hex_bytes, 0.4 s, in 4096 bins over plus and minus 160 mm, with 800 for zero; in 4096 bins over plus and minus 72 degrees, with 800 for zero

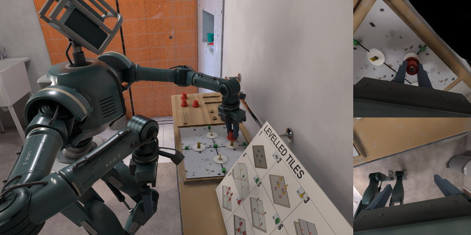R -98 507 520, -1 100 0, 1 0 -100, 110. L 206 547 887, 12 99 7, 54 -1 -84, 26. Base. Camera 635, -2 46 89, 100 5 0

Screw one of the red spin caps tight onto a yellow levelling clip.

8008008008008008000007FA80182A800800800D8A800800800
